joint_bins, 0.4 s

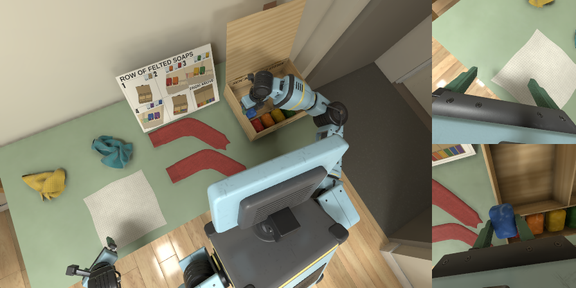R joints 130 44 -83 94 97 -103 51, 543 -252 977, -1 -1 -100, -1 -100 1, 46. L joints 143 123 -93 139 -108 87 -136, 307 545 937, 44 25 -86, 50 -86 0, 110. Torso joints 342. Base. Camera 268 181 1868, 21 -23 -95, -49 -87 10

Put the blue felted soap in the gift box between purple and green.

131 170 130 139 128 121 97 101 128 128 130 128 129 129 128 255 126 128 128 128
